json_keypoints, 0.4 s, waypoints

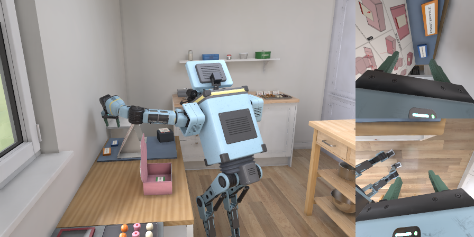R 428 23 987, 1 -1 -100, 98 -18 1, 70. L 487 655 1017, 26 -19 -95, 65 76 2, 80. Base. Camera -1378 1033 1567, 87 -42 -27, -44 -90 -3
{"right": {"points": [426.9, 23.9, 1107.3, 383.8, 31.1, 986.8, 472.4, 14.6, 987.8]}, "left": {"points": [456.3, 677.9, 1130.3, 519.7, 692.8, 1017.7, 454.3, 616.7, 1015.6]}, "base": [0.0, 0.0, 0.000]}

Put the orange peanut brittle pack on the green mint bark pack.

{"right": {"points": [427.6, 23.4, 1107.5, 384.5, 30.7, 987.0, 473.0, 14.2, 988.0]}, "left": {"points": [419.5, 733.5, 1007.9, 475.6, 772.4, 897.1, 452.6, 674.7, 896.7]}, "base": [-0.1, 0.0, 0.000]}
